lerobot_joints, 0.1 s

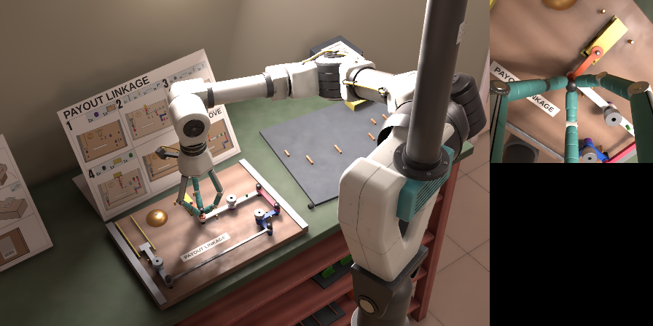R joints 64 23 -73 85 -115 93 -28, 518 -9 72, 0 0 -100, -8 -100 0, 10, tips 0 -12 199, 10 5 199, -9 6 199. Torso joints 471. Base. Camera -389 808 1395, 49 -53 -70, -76 -65 -4
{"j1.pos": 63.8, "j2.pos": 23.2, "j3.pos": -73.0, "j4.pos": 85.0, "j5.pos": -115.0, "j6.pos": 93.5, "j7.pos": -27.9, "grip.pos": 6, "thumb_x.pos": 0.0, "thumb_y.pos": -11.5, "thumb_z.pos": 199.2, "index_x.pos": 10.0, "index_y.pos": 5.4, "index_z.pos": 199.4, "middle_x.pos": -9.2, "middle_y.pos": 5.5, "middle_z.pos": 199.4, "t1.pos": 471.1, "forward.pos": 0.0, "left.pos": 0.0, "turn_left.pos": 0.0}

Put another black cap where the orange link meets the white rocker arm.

{"j1.pos": 63.4, "j2.pos": 23.2, "j3.pos": -73.2, "j4.pos": 84.6, "j5.pos": -115.3, "j6.pos": 92.9, "j7.pos": -28.1, "grip.pos": 0, "thumb_x.pos": 0.0, "thumb_y.pos": -5.1, "thumb_z.pos": 197.1, "index_x.pos": 1.0, "index_y.pos": 0.6, "index_z.pos": 196.1, "middle_x.pos": -0.7, "middle_y.pos": 0.9, "middle_z.pos": 196.4, "t1.pos": 471.1, "forward.pos": 0.1, "left.pos": 0.1, "turn_left.pos": 0.0}
